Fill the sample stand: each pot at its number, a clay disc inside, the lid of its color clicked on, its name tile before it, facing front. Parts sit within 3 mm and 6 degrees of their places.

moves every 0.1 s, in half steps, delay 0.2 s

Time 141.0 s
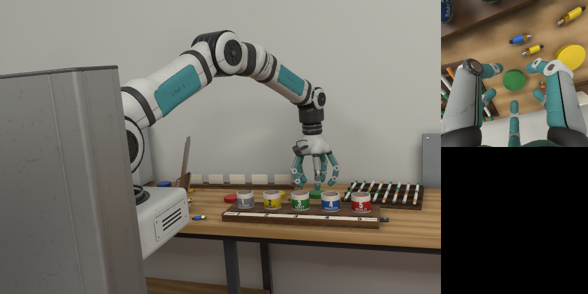C511 R565598579500600500506500600076t500454647i544486646m527537647r473537647l457486646e499498510

R509524506t500506499i491503498m495493498r506493498l509503498
R506530506t500501500i500499500m499500500r501500500l501500500
R504530502500500500500t500505498i493502498m495494498r505494498l507502498
R499522498t500498501i502499501m502502501r498502501l497499501
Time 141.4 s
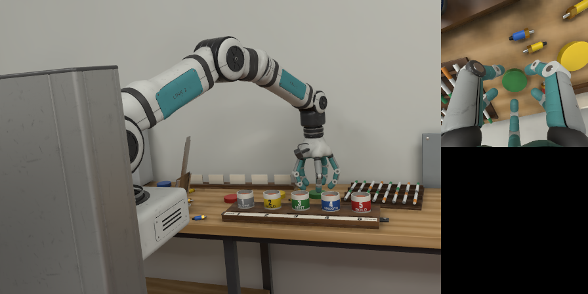C511 R567602581500600500506500600066t500459646i539487646m524533646r476533646l461487646e501503512

R499512498m502502501r498502501
Rt500497501
hold
Rt500502500i499501500m499499500r501499500l501500500
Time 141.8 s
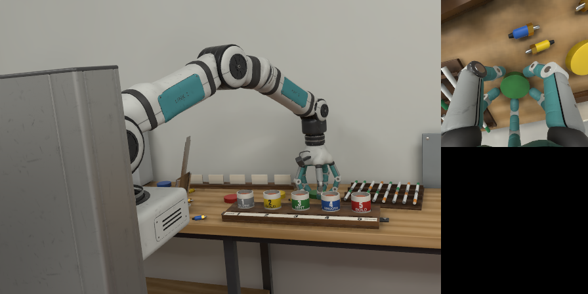C511 R567607581500600500506500600063t500460647i537488646m523532646r477531646l463488646e502506513

Rt500506500i495502500m497496500r503496500l505502500
Rt500509500i492503500m495493500r505493500l508503500
Rt500505500i491503500m494492500r503496500l510503500
Rt500505500i496501500m497496500r503496500l505501500
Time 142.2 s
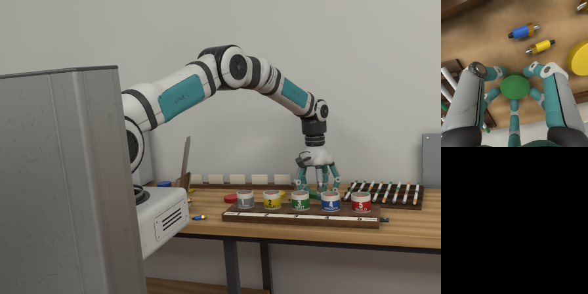C511 R567607581500600500506500600059t500463647i536488646m522531647r478530647l464488646e502506513

Rt500501500i499500500m499499500r501499500l501500500
Rt500507497i491503496m494492496r506492496l508503496
R499500498t500512494i483506492m489485492r511486492l516505492
Rt500516493i478507490m486481489r514482490l521507490
Ri479507491m487482490
